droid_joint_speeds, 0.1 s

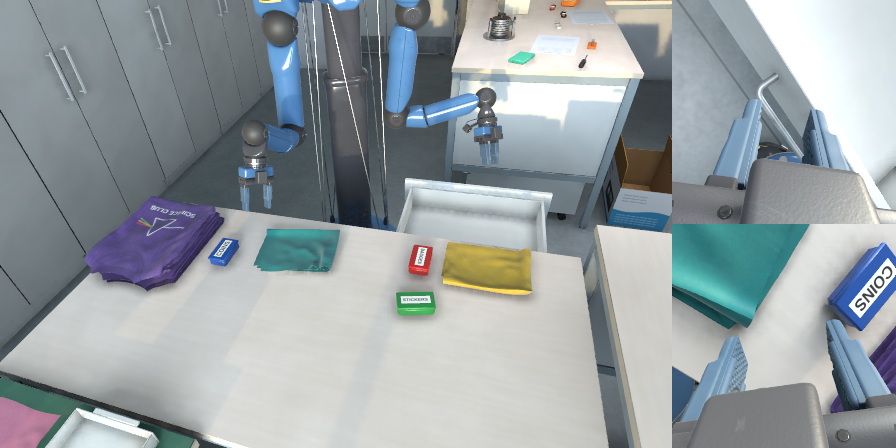R joints 20 0 125 0 -103 -51, 461 -356 917, 37 -14 -92, 45 -84 31, 64. L joints 77 -14 121 33 -98 -45, 261 472 842, 55 -1 -84, 35 -90 24, 35. Torso joints 667. Base. Camera 1588 -155 1713, -78 3 -63, 10 99 -8

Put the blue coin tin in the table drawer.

[0.09, 0.09, -0.08, 0.05, -0.01, 0.23, 0.32, -0.17, 0.09, 0.14, -0.08, -0.15, -0.31, 0.60, 0.000, 0.000, 0.000, 0.00]
